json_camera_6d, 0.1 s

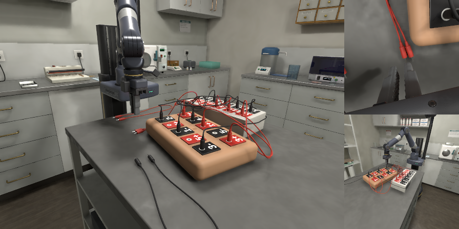R -137 -15 725, -2 94 33, 63 27 -73, 12. Base. Camera 1170, 2 -94 -34
{"arm": {"position": [-0.137, -0.015, 0.725], "rotation": [0.774, -0.196, 0.602, 0.632, 0.267, -0.727], "gripper": 0.012}, "base": [0.000, 0.000, 0.000]}

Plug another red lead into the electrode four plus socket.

{"arm": {"position": [-0.144, -0.002, 0.723], "rotation": [0.775, -0.197, 0.600, 0.631, 0.268, -0.728], "gripper": 0.012}, "base": [0.000, 0.000, 0.000]}
